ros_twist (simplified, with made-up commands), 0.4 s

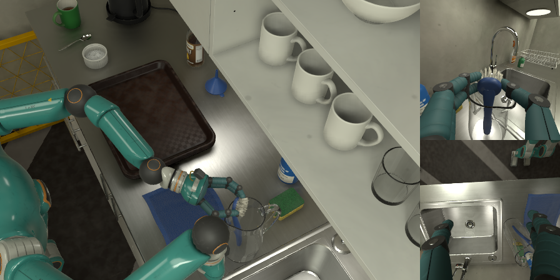R 441 -499 287, 0 0 -100, 0 100 0, 126, tips 0 -75 146, 12 74 147, -12 74 147. L 608 -346 240, 67 -73 -14, -74 -67 -1, 31, tips 0 24 144, 12 -22 146, -12 -25 146. Camera 224 -848 1422, 29 49 -82, 88 -47 3

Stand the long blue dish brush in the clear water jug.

right_twist: {linear: {x: 0.000, y: 0.000, z: 0.000}, angular: {x: 0.00, y: 0.00, z: 0.00}}
right_gripper: {position: 0.126}
right_thumb: {thumb_x: 0.000, thumb_y: 0.000, thumb_z: 0.000}
right_index: {index_x: 0.000, index_y: 0.000, index_z: 0.000}
right_middle: {middle_x: 0.000, middle_y: 0.000, middle_z: 0.000}
left_twist: {linear: {x: -0.002, y: -0.001, z: -0.010}, angular: {x: 0.00, y: 0.00, z: 0.00}}
left_gripper: {position: 0.016}
left_thumb: {thumb_x: 0.000, thumb_y: 0.000, thumb_z: 0.000}
left_index: {index_x: 0.000, index_y: 0.000, index_z: 0.000}
left_middle: {middle_x: 0.000, middle_y: 0.000, middle_z: 0.000}
